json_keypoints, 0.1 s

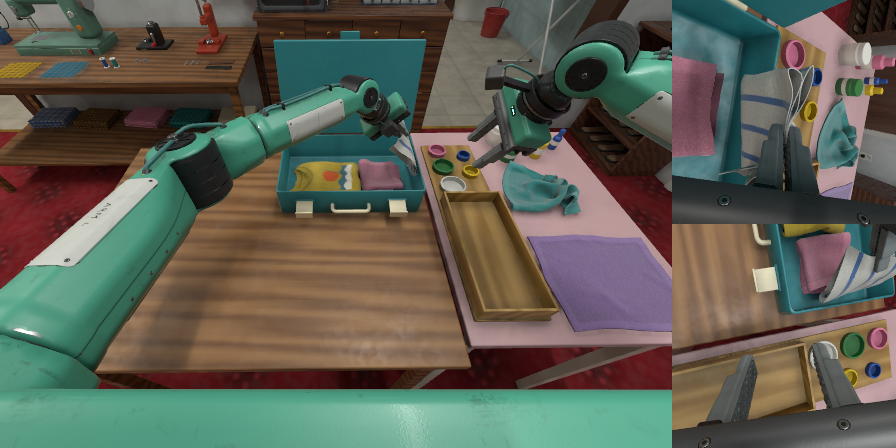R 589 -276 285, 33 26 -91, 94 1 34, 49. L 797 -179 180, 35 -64 -69, 1 -73 68, 3. Base. Head 0 52. Camera 132 -2 634, 62 0 -79, 0 -100 0
{"right": {"points": [549.2, -307.3, 394.4, 556.2, -276.7, 273.5, 621.2, -275.8, 297.4]}, "left": {"points": [755.4, -102.3, 262.4, 797.2, -187.0, 187.5, 797.0, -170.1, 171.8]}, "base": [0.0, 0.0, 0.000], "head": [0.001, 0.901]}

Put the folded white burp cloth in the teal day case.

{"right": {"points": [549.2, -307.3, 394.3, 556.3, -276.8, 273.4, 621.3, -275.8, 297.3]}, "left": {"points": [756.2, -108.8, 243.0, 797.7, -194.2, 169.1, 797.5, -179.9, 155.1]}, "base": [0.1, -0.1, 0.000]}
